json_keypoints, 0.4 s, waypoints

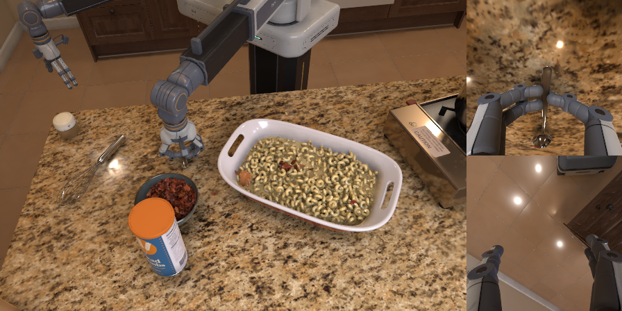R 645 -387 895, 0 0 -100, 0 100 0, 126, tips 0 -75 146, 12 74 147, -12 74 147. L 644 270 917, -8 -11 -99, 83 -55 0, 4, tips 0 12 130, 12 -10 130, -12 -9 131. Camera 1046 868 1712, -46 -46 -76, -65 75 -6
{"right": {"points": [644.8, -386.6, 1014.8, 644.6, -459.7, 894.8, 644.6, -313.6, 894.7], "thumb": [0.0, -74.9, 145.6], "index": [11.5, 73.6, 146.7], "middle": [-11.5, 73.6, 146.7]}, "left": {"points": [653.5, 284.1, 1036.0, 653.9, 263.6, 917.2, 633.6, 277.0, 917.3], "thumb": [0.0, 12.4, 130.0], "index": [11.5, -9.5, 130.4], "middle": [-11.5, -8.7, 130.9]}}

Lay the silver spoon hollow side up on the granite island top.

{"right": {"points": [644.5, -386.9, 1015.3, 644.4, -460.1, 895.4, 644.4, -314.0, 895.3]}, "left": {"points": [653.3, 284.2, 1031.0, 651.9, 264.9, 912.1, 635.2, 275.9, 912.2], "thumb": [0.0, 7.5, 126.6], "index": [11.5, -7.1, 129.3], "middle": [-11.5, -4.7, 128.9]}}
